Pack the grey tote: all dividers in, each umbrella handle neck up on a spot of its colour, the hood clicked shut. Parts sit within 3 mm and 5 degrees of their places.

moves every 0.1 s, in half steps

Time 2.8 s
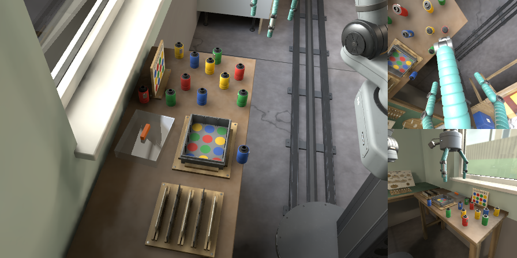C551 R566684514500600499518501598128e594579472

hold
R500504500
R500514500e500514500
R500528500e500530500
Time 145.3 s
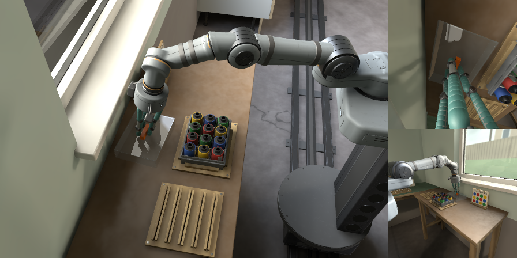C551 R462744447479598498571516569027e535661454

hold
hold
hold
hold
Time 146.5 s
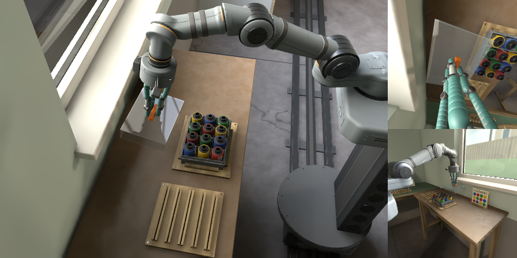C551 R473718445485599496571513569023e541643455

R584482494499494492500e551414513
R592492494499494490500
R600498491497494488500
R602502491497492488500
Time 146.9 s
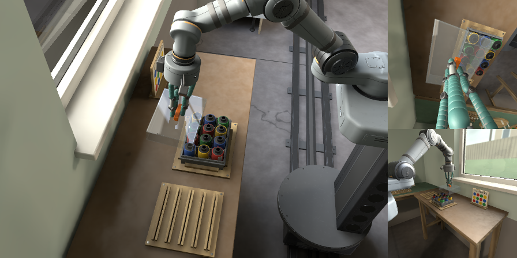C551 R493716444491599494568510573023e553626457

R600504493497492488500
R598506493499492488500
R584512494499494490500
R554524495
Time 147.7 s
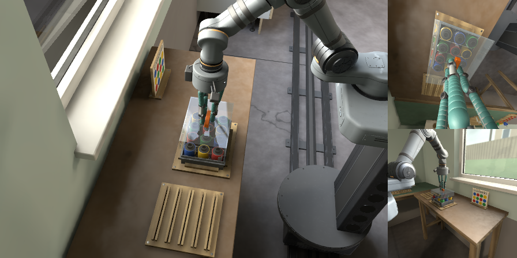C551 R514722442499600492565507576023e564617458

hold
R502512498
R502524496500498500500
R502530496
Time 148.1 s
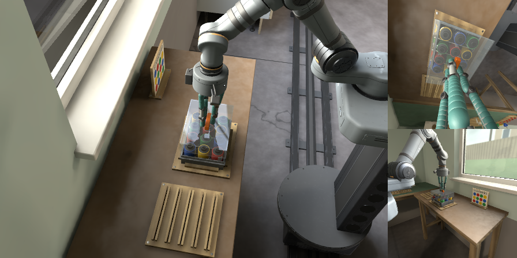C551 R514725442499600492564507576023e563617458

R502528498
R502524500
R500520500
R498518500
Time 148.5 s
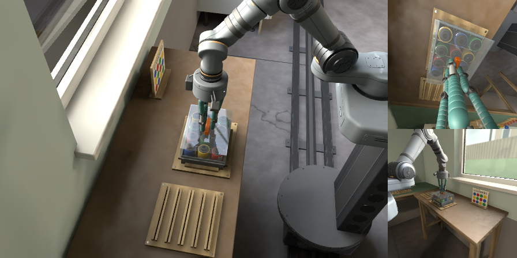C551 R514731442499600492564507576023e560620457

R500514500
R500508500
hold
hold
hold
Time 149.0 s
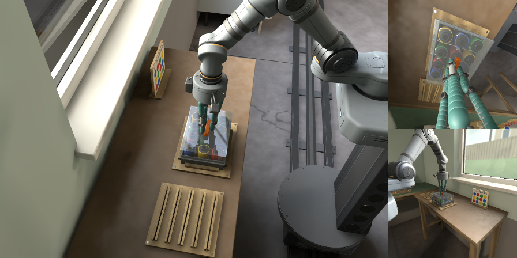C551 R514732442499600493564507576023e559620457

R500504500
R500510500
R500514500
R502520500
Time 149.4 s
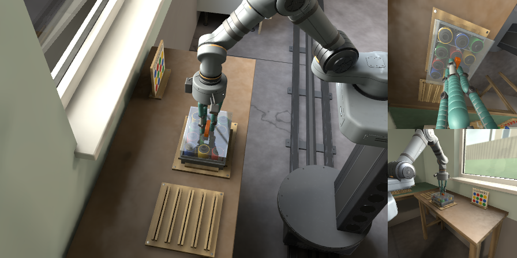C551 R514733442499600492564507576023e559621457

R502524500
R502526500
hold
R502524500
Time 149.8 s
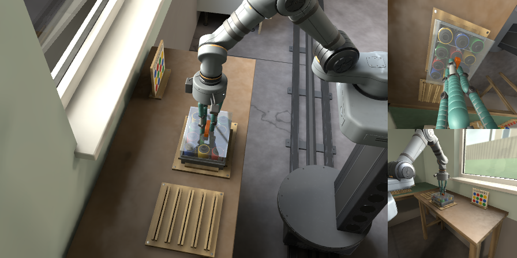C551 R514733442498600492564507576023e558621457

R502516500
R502506500
R502500500
R502494500
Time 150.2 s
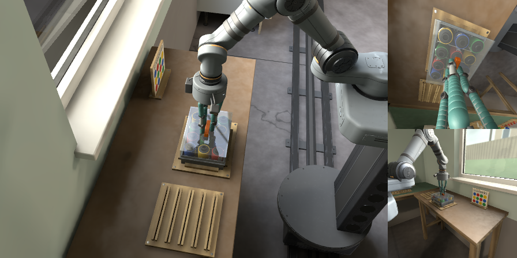C551 R514733442499600492564507576023e559621457

hold
hold
R502498500
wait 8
R500500500500500500510
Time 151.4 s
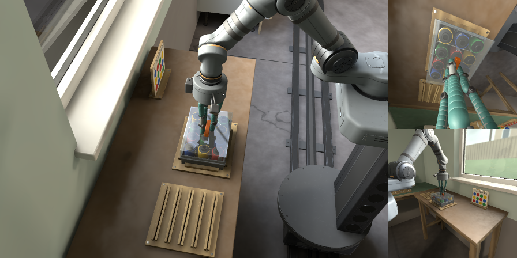C551 R514733442499600492564507576023e559621457

hold
hold
R500500500
R500490500
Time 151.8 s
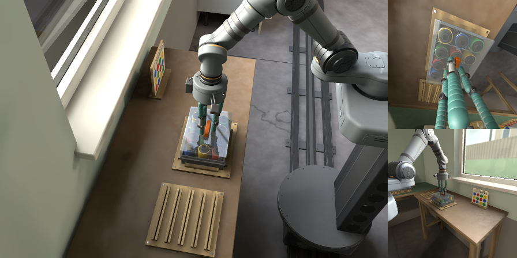C551 R514733442499600492564507576033e559621457

R500470500
R500448500500500500527
R500430500
R500422500
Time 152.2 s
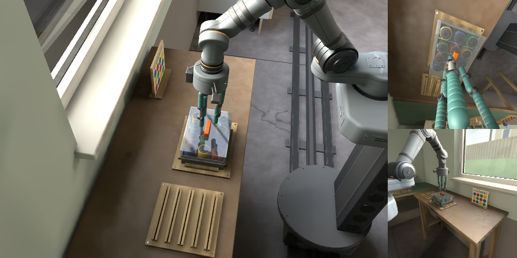C551 R514720442498600492564507576043e564617458

R500420502
R500428502
R500446500
R500468500
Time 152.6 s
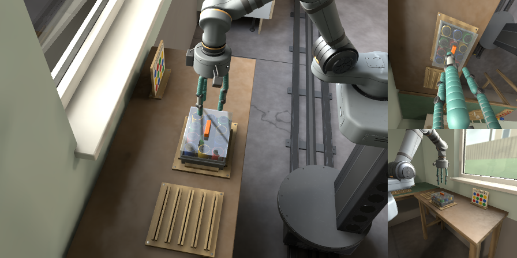C551 R514706442498600492564507576060e570613459

hold
hold
hold
R500500500
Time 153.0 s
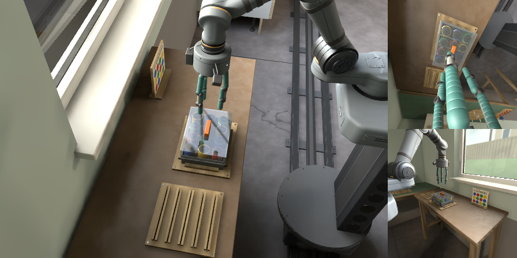C551 R514706442499600492564507576060e570613459

hold
hold
hold
hold
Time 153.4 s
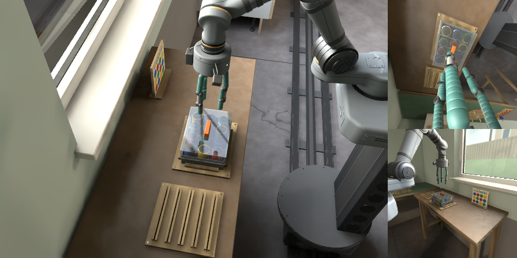C551 R514706442499600492564507576060e570613459

hold
hold
hold
hold
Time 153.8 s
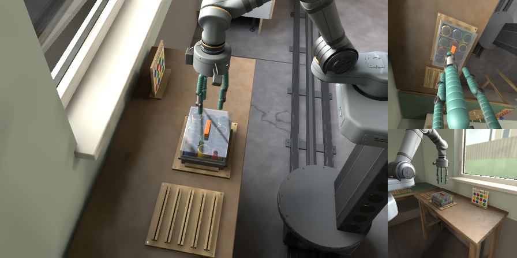C551 R514706442499600492564507576060e570613459

done
